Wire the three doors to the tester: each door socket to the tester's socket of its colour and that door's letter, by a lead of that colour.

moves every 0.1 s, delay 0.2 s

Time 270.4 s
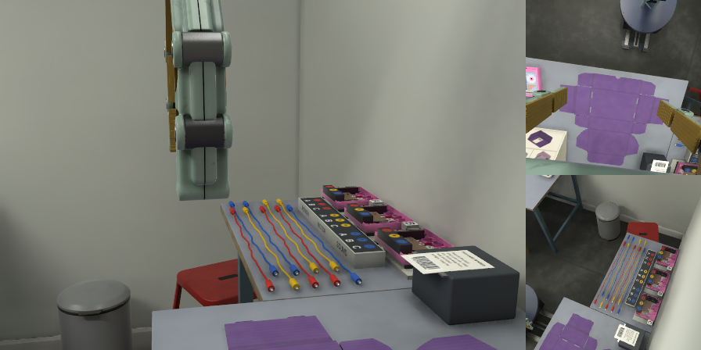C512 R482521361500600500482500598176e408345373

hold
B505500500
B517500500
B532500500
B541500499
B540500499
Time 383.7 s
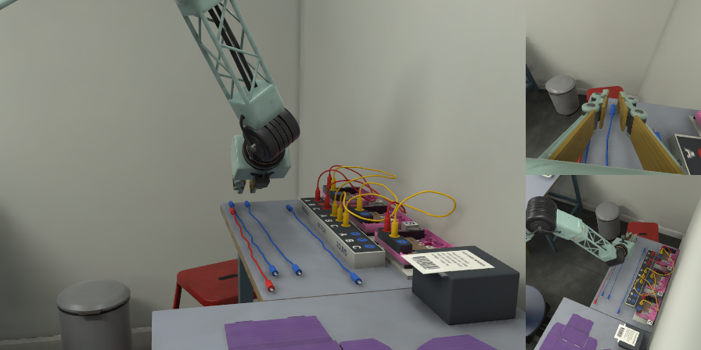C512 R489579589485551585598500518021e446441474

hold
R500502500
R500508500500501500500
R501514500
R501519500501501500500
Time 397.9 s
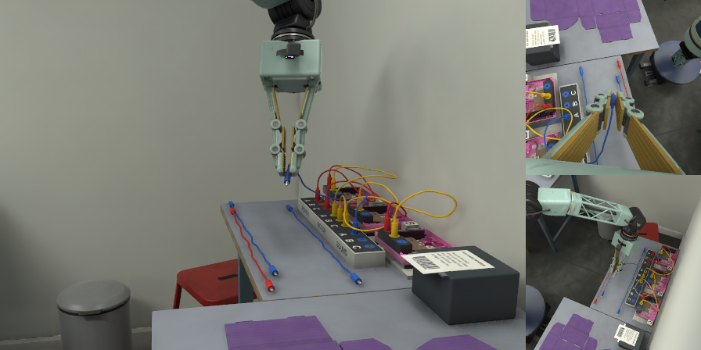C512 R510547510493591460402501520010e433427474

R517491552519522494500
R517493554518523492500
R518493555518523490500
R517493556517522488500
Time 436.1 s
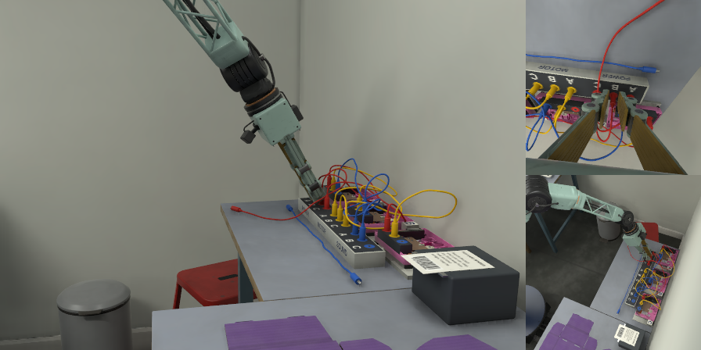C512 R530578570549586509482500598021e425435491

R486484499499502504500
R477480499498504509500
R468479499498507515500
R459483501497511522500
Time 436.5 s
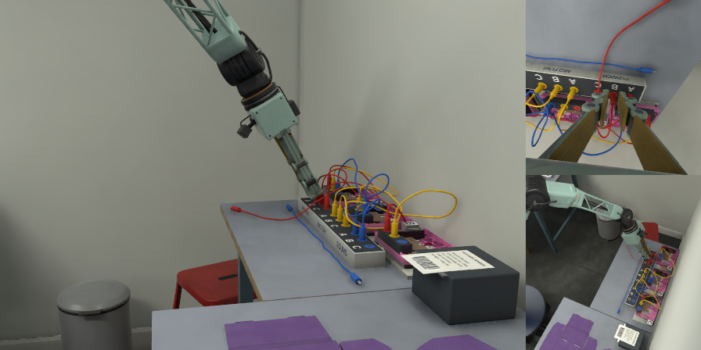C512 R527575570549587508483500599021e423433490

R454487502498514527500
R454492505499515531500
R459494505501517533500
R466498507503518533500
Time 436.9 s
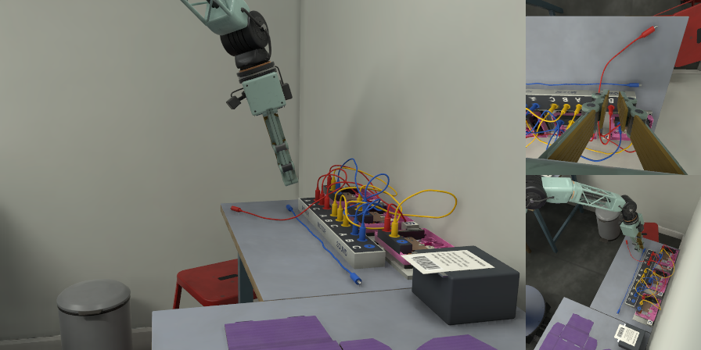C512 R511567570525597501498499600021e422431489

R474501508505519532500
R479504509508520531500
R482507508510521530500
R483506506512521529500
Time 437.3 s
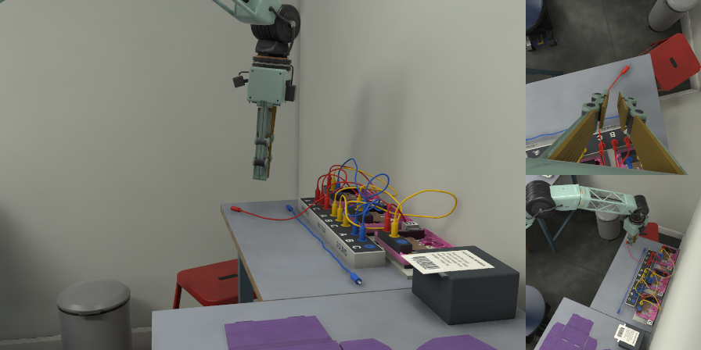C512 R498565572490600502520500598021e432441489

R483507506514522528500
R484509506516522526500
R486513505518522525500
R489518505519521522500
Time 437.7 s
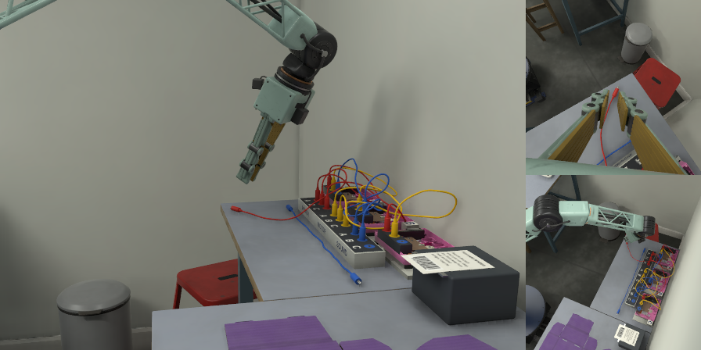C512 R489568576456586526551500586021e445449483

R494522504518520518500
R497520503515516514500
R499516502511512509500
R501511501506507505500
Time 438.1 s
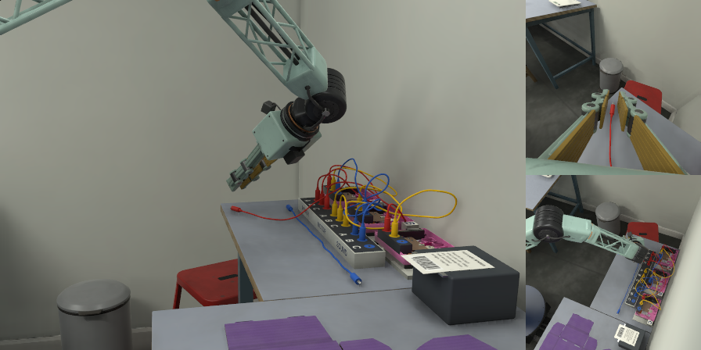C512 R484574579446562558573500568021e453451474

R500505501
hold
hold
R500500500500500500500
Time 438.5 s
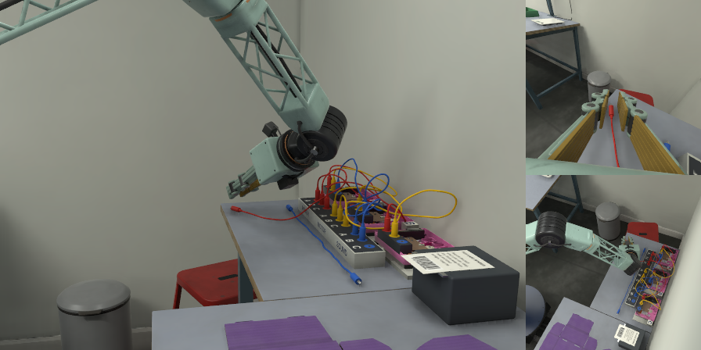C512 R484579579449550569580500559021e457455472

R501503500500498500500
R502509500500495500500
R502516499500492500500
R502520500501492501500
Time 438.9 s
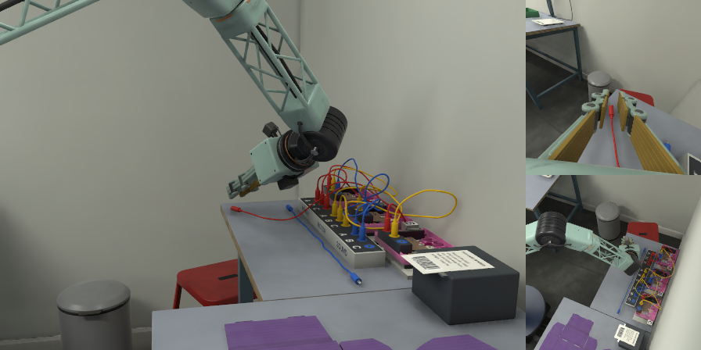C512 R484579579448550569580500560021e457455472

R501518500501494501500
R501514500
R500506500
R500504500
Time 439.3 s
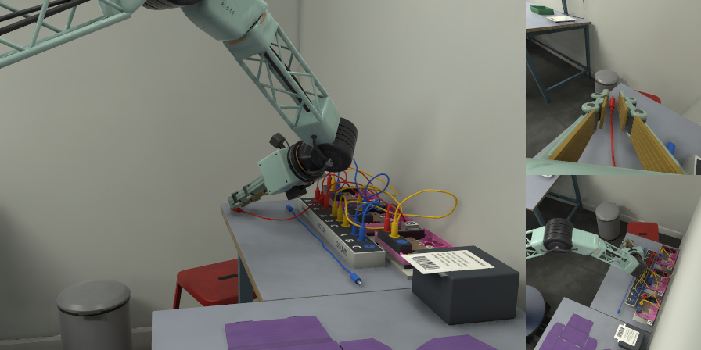C512 R485586579441550563573501568021e461466475

hold
R500501500
R500501500500500500490
R500501500500500500490
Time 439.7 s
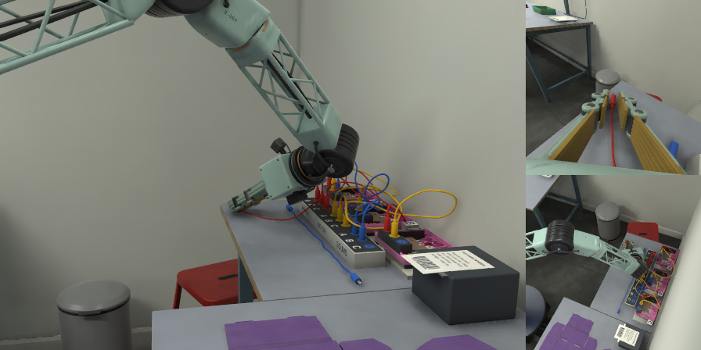C512 R485588579440550563573500569021e462468475

R500501500499500500490
R500501500499500499484
hold
R500501500500500500500
